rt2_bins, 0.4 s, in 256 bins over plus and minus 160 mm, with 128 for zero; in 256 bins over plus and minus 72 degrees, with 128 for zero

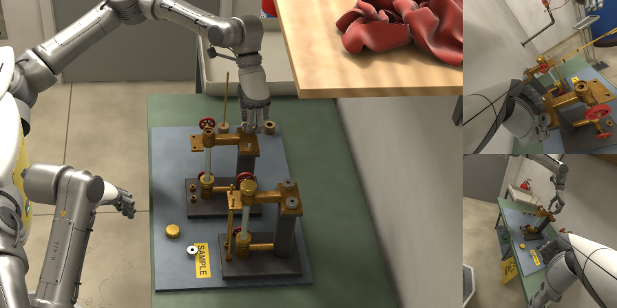R 313 -260 298, 0 0 -100, 79 61 0, 104, tips 9 -10 133, 25 112 135, 7 113 135, -11 113 131. L 687 74 262, 0 1 -100, -21 98 1, 33, tips 15 -26 134, 25 -75 135, 7 -75 136, -11 -43 71. Base. Camera 385 -1308 1472, 14 72 -68, 99 -14 5

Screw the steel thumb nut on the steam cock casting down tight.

0 128 128 128 128 128 128 0 128 128 128 128 128 128 128 128 128 128 128 128 128 128 128 128 128 202 174 128 128 128 128 128 128 128 128 128 128 128 128 128 128 128
